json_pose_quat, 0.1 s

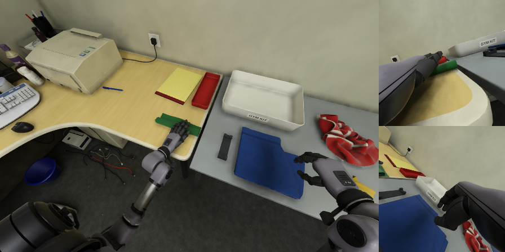R 539 -210 187, 33 23 -91, 76 51 40, 22, tips 15 28 124, 22 66 126, 5 65 125, -12 66 121, -32 66 110. L 484 238 -20, 61 -25 -75, -79 -27 -55, 29, tips 55 -104 74, 30 -143 97, 5 -153 102, -20 -144 98, -44 -122 85. Base. Camera 217 37 676, 44 29 -85, 55 -84 0
{"right": {"position": [0.539, -0.210, 0.187], "rotation": [0.095, 0.458, 0.865, 0.183], "gripper": 0.022, "thumb": [0.015, 0.028, 0.124], "index": [0.022, 0.066, 0.126], "middle": [0.005, 0.065, 0.125], "ring": [-0.012, 0.066, 0.121], "little": [-0.032, 0.066, 0.110]}, "left": {"position": [0.484, 0.238, -0.020], "rotation": [0.102, -0.723, 0.595, -0.336], "gripper": 0.029, "thumb": [0.055, -0.104, 0.074], "index": [0.030, -0.143, 0.097], "middle": [0.005, -0.153, 0.102], "ring": [-0.020, -0.144, 0.098], "little": [-0.044, -0.122, 0.085]}, "base": [0.000, 0.000, 0.000]}

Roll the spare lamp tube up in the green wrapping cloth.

{"right": {"gripper": 0.023, "thumb": [0.015, 0.028, 0.125], "ring": [-0.013, 0.066, 0.121]}, "left": {"position": [0.488, 0.239, -0.022], "rotation": [0.102, -0.724, 0.594, -0.335], "little": [-0.044, -0.121, 0.086]}}
